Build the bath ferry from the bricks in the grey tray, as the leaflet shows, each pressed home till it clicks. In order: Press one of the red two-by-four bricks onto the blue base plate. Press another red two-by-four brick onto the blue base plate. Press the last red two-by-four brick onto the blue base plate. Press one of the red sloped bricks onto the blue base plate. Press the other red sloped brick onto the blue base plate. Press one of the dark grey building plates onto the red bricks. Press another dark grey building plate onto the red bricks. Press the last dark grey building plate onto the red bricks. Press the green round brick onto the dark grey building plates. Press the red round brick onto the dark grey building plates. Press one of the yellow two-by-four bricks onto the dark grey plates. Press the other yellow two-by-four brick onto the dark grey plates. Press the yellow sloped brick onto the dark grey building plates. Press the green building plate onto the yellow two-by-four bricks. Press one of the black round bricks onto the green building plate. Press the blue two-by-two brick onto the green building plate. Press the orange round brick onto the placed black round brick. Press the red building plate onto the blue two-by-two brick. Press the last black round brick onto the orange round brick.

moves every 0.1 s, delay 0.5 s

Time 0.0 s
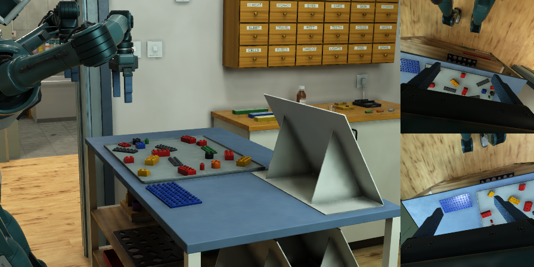C512 R442557625500600500460501592110e438514552 L392550681500600501460499592110e365506749

hold
B500500497
B501501490
B502501480
B502501470
B503502460
B503503452
B504503444
B505503437
B505503431
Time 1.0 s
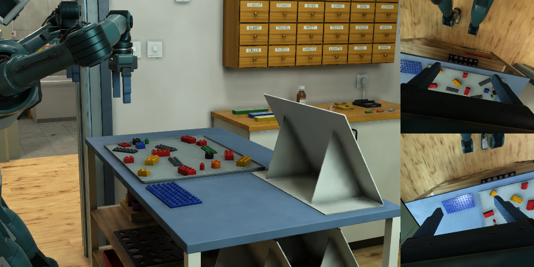C512 R442557620500600499465501594110e434514547 L395550678500600501466500594110e372506748

B505503426
B506503423
B506504421
B506504420
B506504421
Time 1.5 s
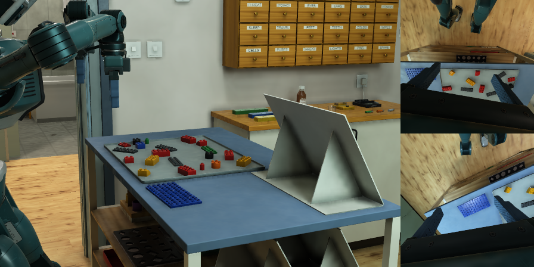C512 R437557597500600499489501599110e414514530 L406550666500600501490499599110e398506740

B506503422
B506503425
B505503429
B505503437
B504503442
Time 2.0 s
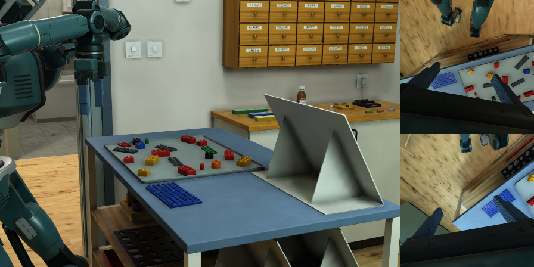C512 R426557575500600499516501599110e383514515 L414550649500600501517499599110e429506721

B504503450
B503502458
B502501467
B501501477
B501501487
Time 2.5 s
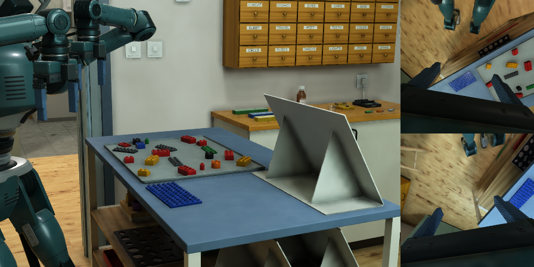C512 R410557556500600499541500591110e353514510 L418550631500600501542499591110e451506697

hold
hold
hold
hold
L502494501500500500460
